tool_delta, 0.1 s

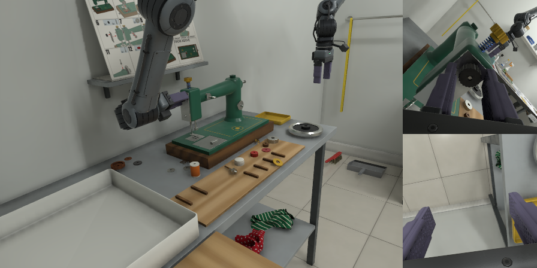R 515 267 1256, 0 100 0, -68 0 -73, 94. L -88 236 942, 68 0 74, 58 -61 -54, 34. Base. Camera 449, -3 36 93, 100 7 0

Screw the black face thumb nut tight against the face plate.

R500500500 L501500500500500450500 B500500500
